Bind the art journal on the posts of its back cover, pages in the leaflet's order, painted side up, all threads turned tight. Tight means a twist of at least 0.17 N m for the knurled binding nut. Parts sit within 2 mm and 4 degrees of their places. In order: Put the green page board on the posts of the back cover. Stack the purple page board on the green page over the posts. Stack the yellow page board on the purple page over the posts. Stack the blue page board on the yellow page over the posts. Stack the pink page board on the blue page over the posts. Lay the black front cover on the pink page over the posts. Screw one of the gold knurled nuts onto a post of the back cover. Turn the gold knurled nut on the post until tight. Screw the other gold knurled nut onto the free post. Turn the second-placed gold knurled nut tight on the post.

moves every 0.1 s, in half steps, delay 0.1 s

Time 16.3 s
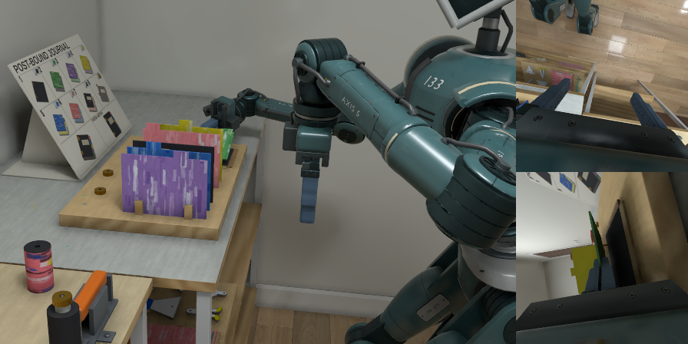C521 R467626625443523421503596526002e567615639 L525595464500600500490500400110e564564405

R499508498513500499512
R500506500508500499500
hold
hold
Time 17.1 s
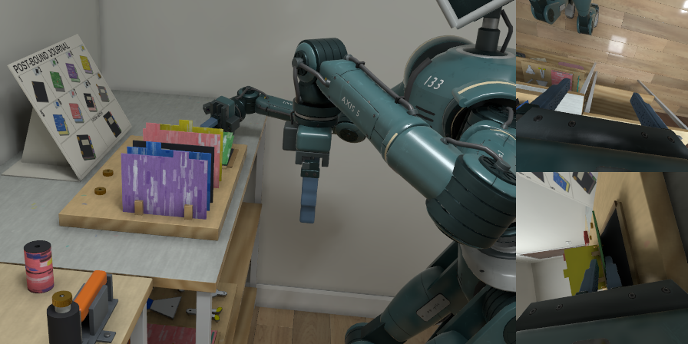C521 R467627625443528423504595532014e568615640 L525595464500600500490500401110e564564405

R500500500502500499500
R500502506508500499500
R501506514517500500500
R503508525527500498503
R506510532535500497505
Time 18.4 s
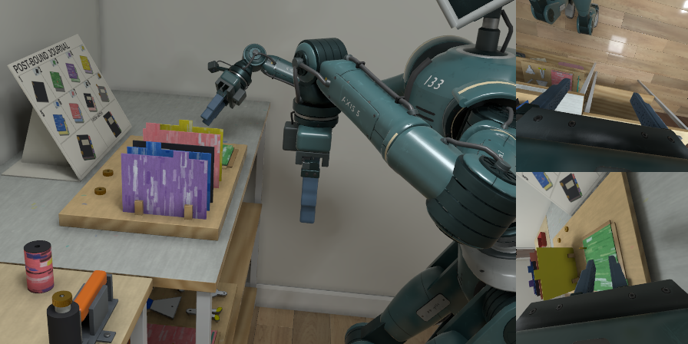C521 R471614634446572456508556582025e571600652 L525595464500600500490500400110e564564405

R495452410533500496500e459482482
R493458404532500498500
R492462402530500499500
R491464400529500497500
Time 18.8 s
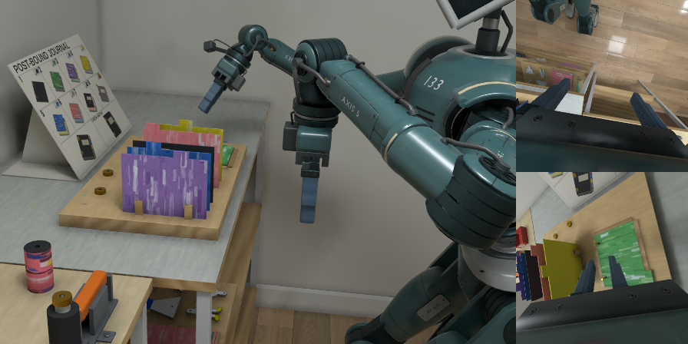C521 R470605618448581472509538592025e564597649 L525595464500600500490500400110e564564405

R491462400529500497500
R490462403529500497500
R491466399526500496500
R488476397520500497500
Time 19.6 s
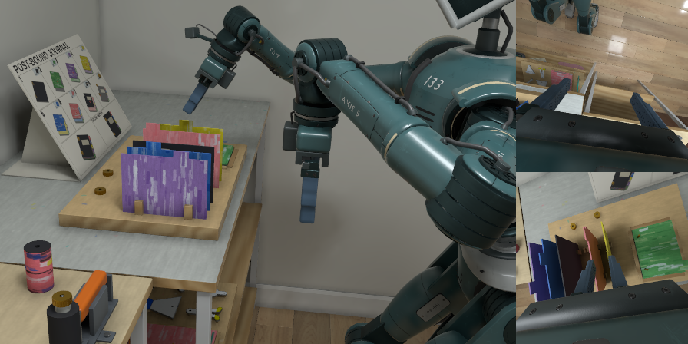C521 R466593575450587501510505599025e538584622 L525595464500600500490500401110e564564405

R486500387502500499500e470470417
R487498389504500499500e475464413
R487498389504500500500
R486504392
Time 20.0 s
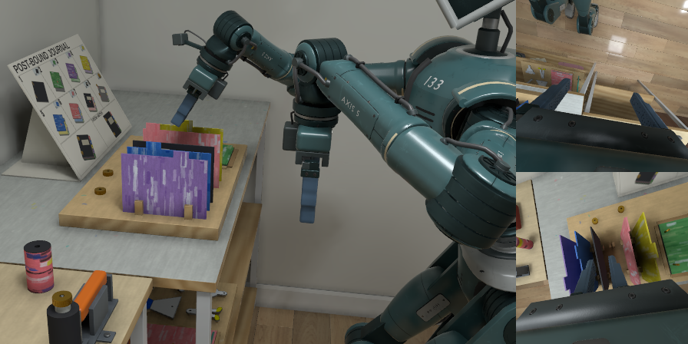C521 R463593552451587503510502599025e531578604 L525595464500600500490500401110e564564405

R486518409502498499500
R488534432502498499500
R490552463
R490562487
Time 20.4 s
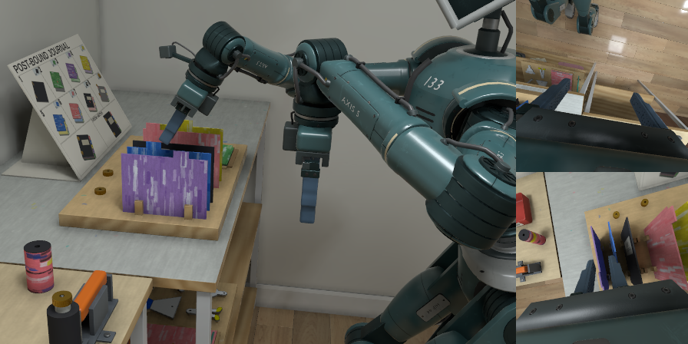C521 R460598532451587505510500600025e530576586 L525595464500600500490500400110e564564405

R492558501
R494548502
R498534501
R498524501
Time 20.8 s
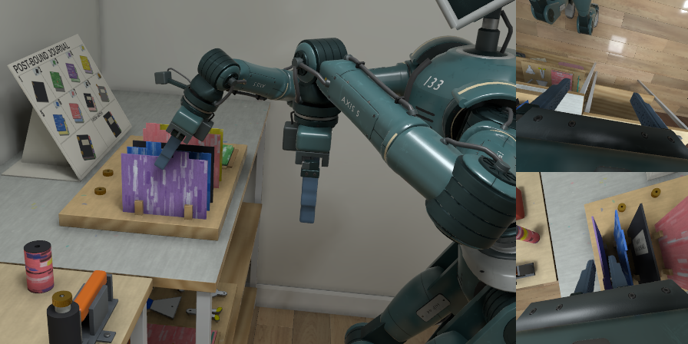C521 R458609531451587505510500600025e530581586 L525595464500600500490500401110e564564405

R498510501
R500504500
hold
hold
hold
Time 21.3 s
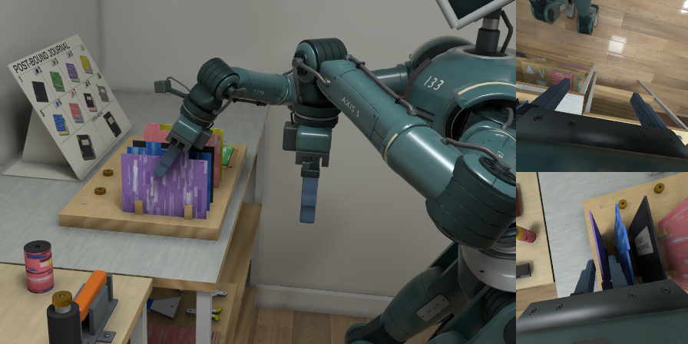C521 R458611531451587505509500600025e530582586 L525595464500600500490500400110e564564405

R500500500500500500475
hold
hold
hold
hold
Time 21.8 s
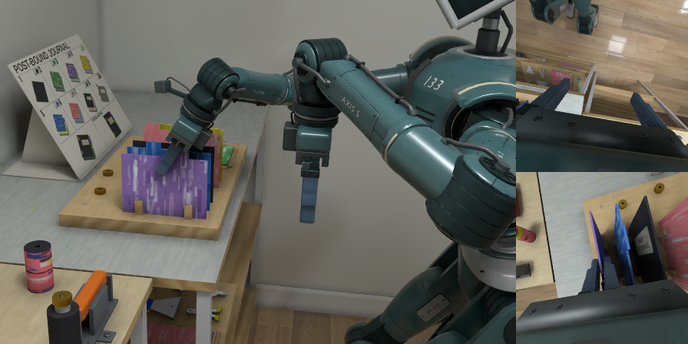C521 R458611531451587505510500600003e530582586 L525595464500600500490500400110e564564405

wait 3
R500500500500500500500
R500496500
R500478500
R500452500
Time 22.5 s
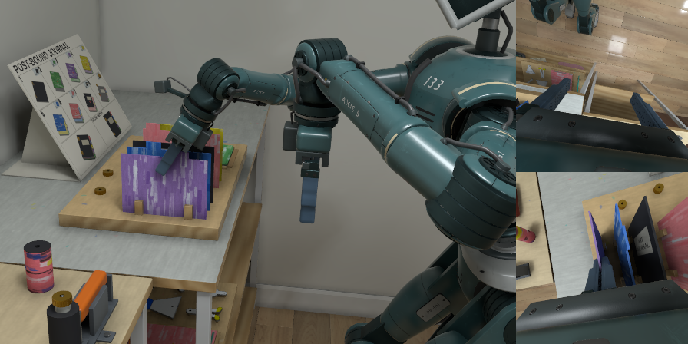C521 R458611531451587505510500600002e530581586 L525595464500600500490500400110e564564405

R500420504494500500500
R502398510486500501500
R502388516475500503500
R502390523469500503500e499474537
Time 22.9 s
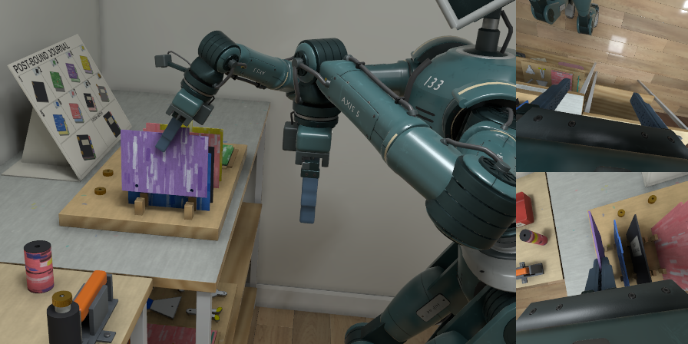C521 R458593533450587499510507599002e529573589 L525595464500600500490500401110e564564405

R503396535465500503500
R504410548463500504500
R505442573463500504500
R506476594465500503500
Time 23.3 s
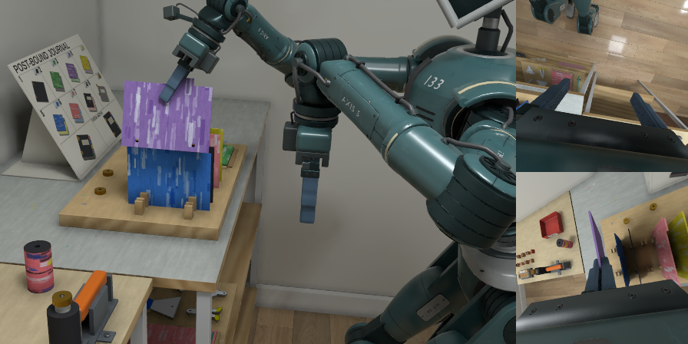C521 R459575539448583480509528595002e530570597 L525595464500600500490500400110e564564405

R508502604467500502500
R509510606468500502500
R509514606469500503500e540562581
R508516604469500503500e545560571
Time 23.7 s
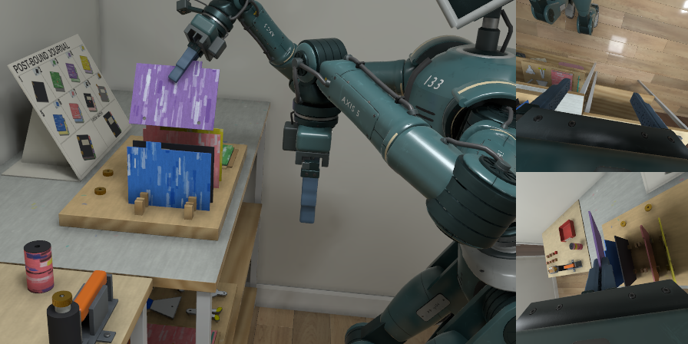C521 R461573562447573458508554584002e537584621 L525595464500600500490500401110e564564405

R508520604468500502500e548556563
R509518606468500502500e550550558
R509520606468500502500
R509522606468500502500
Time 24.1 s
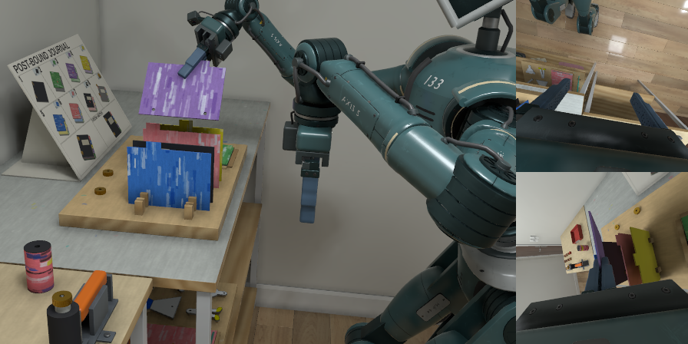C521 R463577584445561442507572569002e548595634 L525595464500600500490500401110e564564405

R508526604467498502500
R507532600467498504500
R506546592469500503500
R507564579471502503500
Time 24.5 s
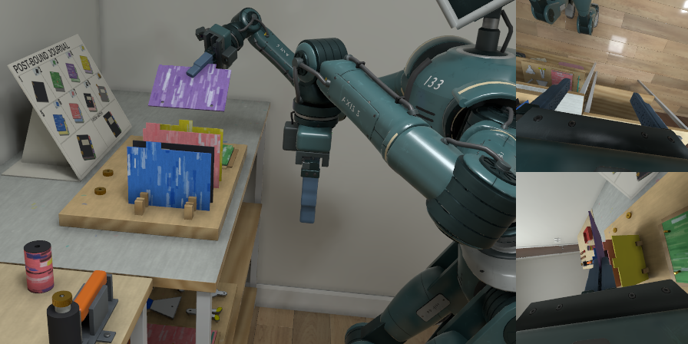C521 R465583606445544429505586550002e558603640 L525595464500600500490500401110e564564405

R506580566473500502500e533546498
R505592556475500501500e526544490
R504596548477500500500e521538488
R505596545479500502500e515530488
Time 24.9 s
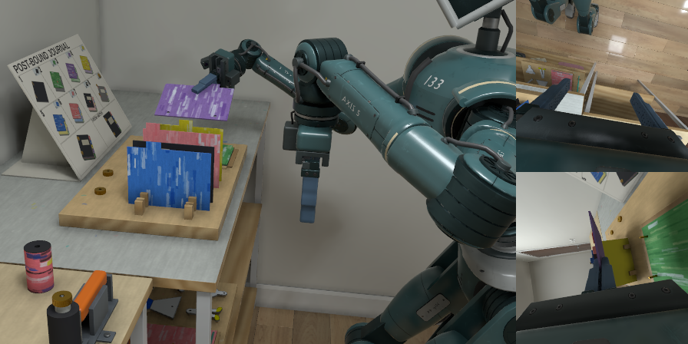C521 R466598618444530423504594534002e563610640 L525595464500600500490500401110e564564405

R503586535484500502500
R502572521489500500500
R501548508
R501530502
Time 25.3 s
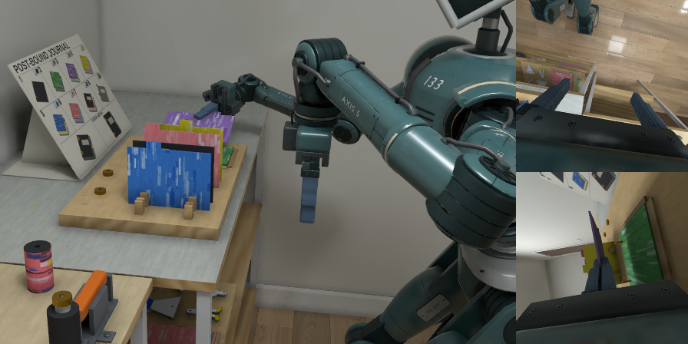C521 R467617626444520419503598522002e565615637 L525595464500600500490500400110e564564405

R500514500
R500506500
hold
hold
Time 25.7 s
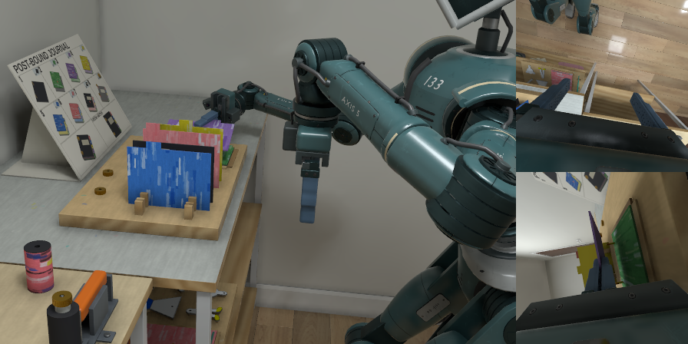C521 R467620626444520419503597522002e565615637 L525595464500600500490500400110e564564405

hold
R497504499
R497510497498502501500
R499514496
R500514500
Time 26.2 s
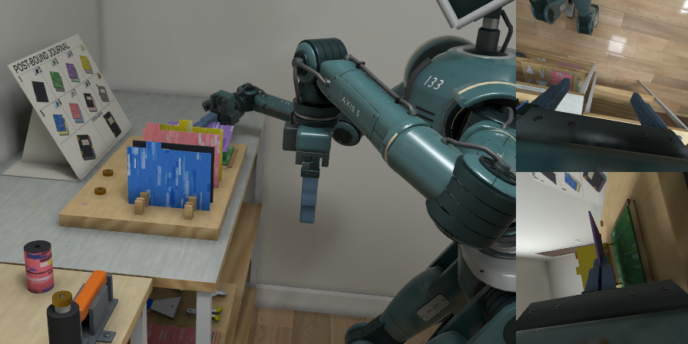C521 R466621625444519420503598521002e565616636 L525595464500600500490500401110e564564405

R500514500
R500514500
R500512500
hold
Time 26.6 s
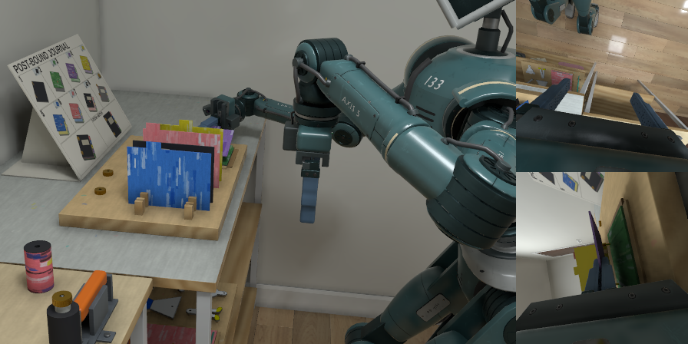C521 R467624625444519420503598521002e565616636 L525595464500600500490500401110e564564405

hold
R500500500
hold
hold
R499502498506500500500
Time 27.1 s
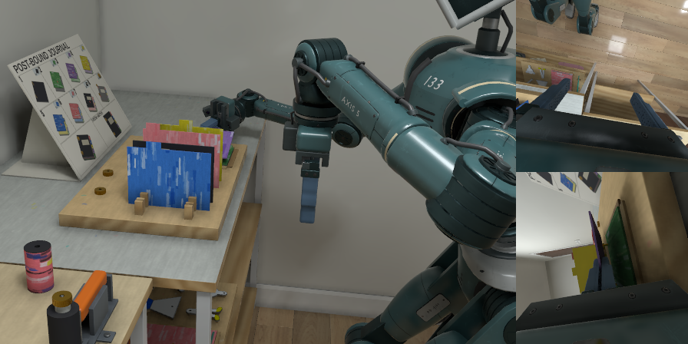C521 R467625625444519420503598521002e565617636 L525595464500600500490500400110e564564405

R499506498511500500500
R499508498513500499500
R499506498511500500512
R499504498
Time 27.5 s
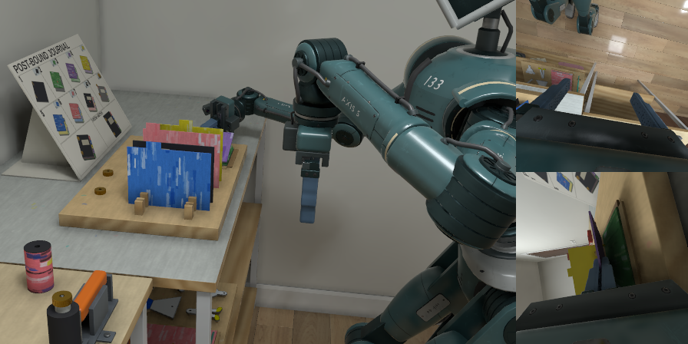C521 R466626625444526421503596529005e566616637 L525595464500600500490500400110e564564405

hold
hold
R500500500502500499500
R500502506508500499500
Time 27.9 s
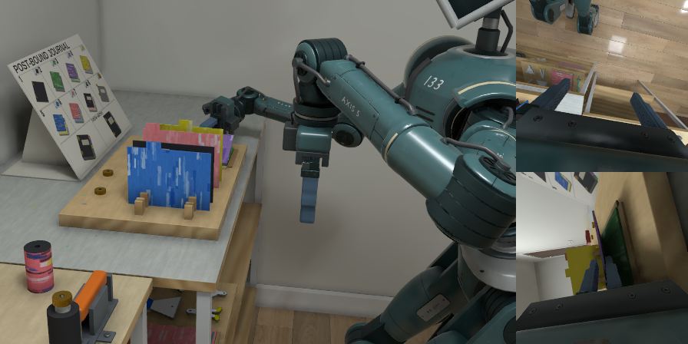C521 R466626625444527422503595530014e566616637 L525595464500600500490500400110e564564405

R501504514516500498500
R504506526527500498503
R505508535535500497505
R508506548537500496500
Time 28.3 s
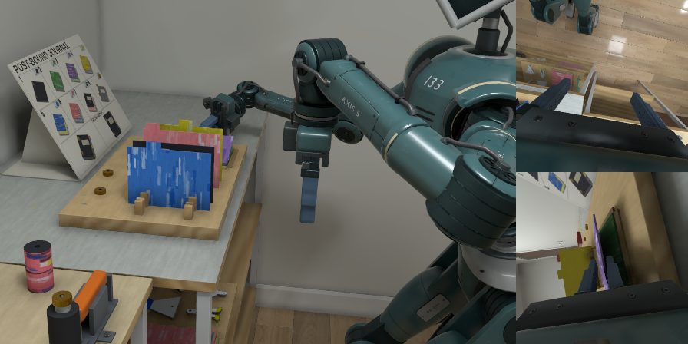C521 R467628630444541428505588547019e567613640 L525595464500600500490500400110e564564405

R510498554535500497503
R512478542537500496500e508476525
R514458518539500496500e511480522
R512442493540500497500
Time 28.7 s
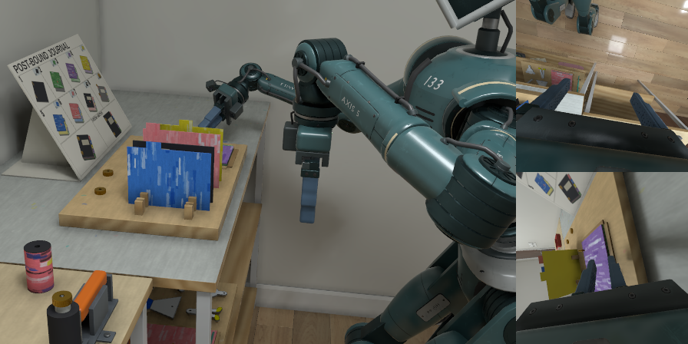C521 R469624638446560442507572569022e568608645 L525595464500600500490500400110e564564405

R512436476538500498504
R508440454537500496500
R501446435537500496500
R493454417533500498500
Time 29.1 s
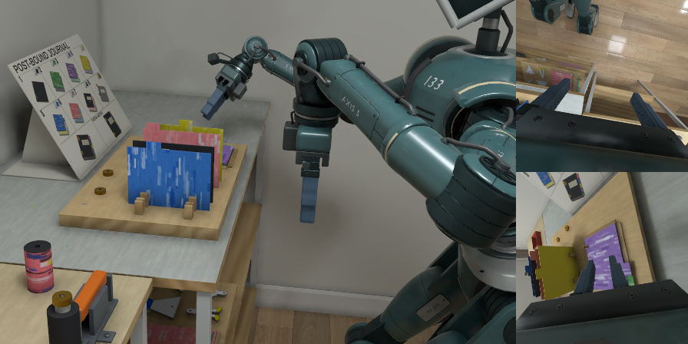C521 R471611630447575461508550586026e568603648 L525595464500600500490500400110e564564405

R492462407532500498500
R490466403529500497500
R490466401529500497500
R488466404529500497500e435476448
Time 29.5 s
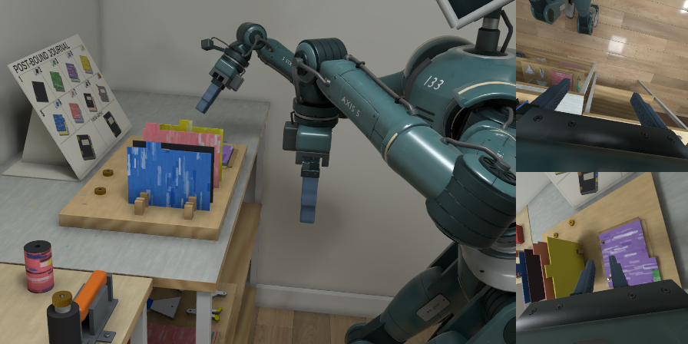C521 R469604612448582477509533594026e561600644 L525595464500600500490500400110e564564405

R490466401529500497500
R490466401529500497500
R488468404529500497500e440452440
R489490421525500499500e455456451
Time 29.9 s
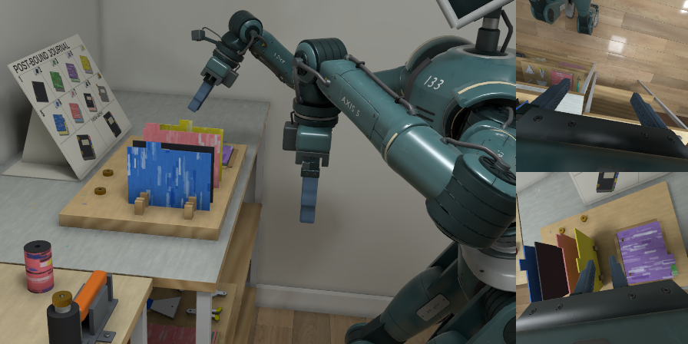C521 R466596589449586497510509599026e544591630 L525595464500600500490500400110e564564405

R489514438519500499500e472478461
R491540465510500498500
R492556486
R494558500
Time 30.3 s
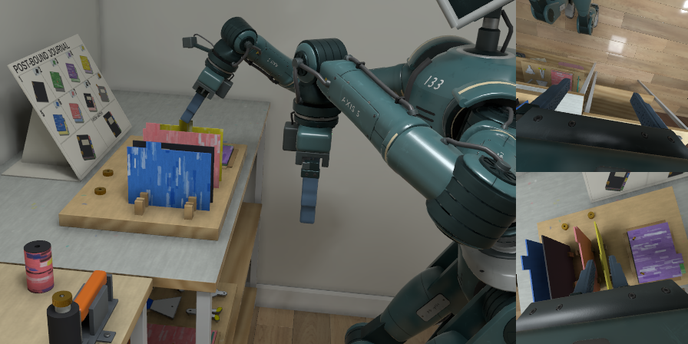C521 R464602581450587506510499599026e540590624 L525595464500600500490500401110e564564405

R494550502
R496534501
R498520501
R500512500
